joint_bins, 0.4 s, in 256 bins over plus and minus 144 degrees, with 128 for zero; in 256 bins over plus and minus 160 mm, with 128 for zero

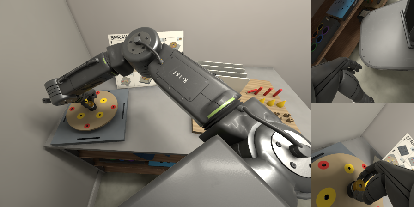R joints 99 -1 -118 74 70 -76 111, 586 32 919, -1 0 -100, 87 -49 -1, 22, tips 13 21 104, 20 55 105, 5 55 105, -8 35 48, -18 35 43. L joints 13 35 -106 61 -12 -19 65, 110 258 431, -30 35 -89, -57 68 46, 81, tips 13 10 103, 18 -89 104, 3 -90 105, -11 -90 102, -24 -88 86. Torso joints 713. Base. Head -32 52. Camera 117 -37 1376, 52 -33 -79, -53 -85 0

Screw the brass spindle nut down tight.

133 119 115 119 147 130 135 22 128 128 128 128 128 128 128 128 128 128 128 128 128 128 128 128 128 128 128 128 128 128 255 128 128 128 128 128 128 128 128 128 128 128 128 128 128 128 128 128 128 128 128 128
